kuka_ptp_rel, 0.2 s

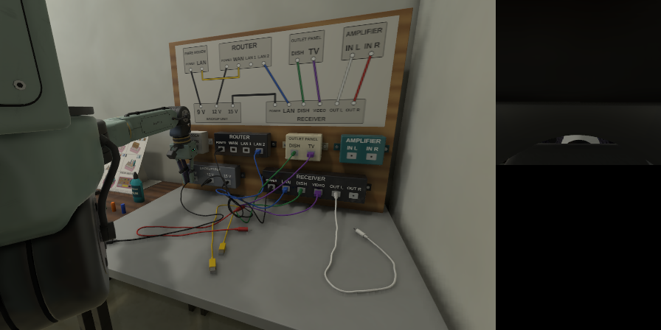R joints -54 95 86 54 -92 -88 0, 859 305 862, 15 0 -99, 1 -100 0, 11. Torso joints 608. Base. Camera 154 -213 1130, 90 35 -25, 35 -94 -2

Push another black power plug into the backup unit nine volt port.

PTP_REL {A1 0.74, A2 -0.20, A3 -0.21, A4 -1.34, A5 0.17, A6 0.46, A7 0.71}
GRIP(5.5)
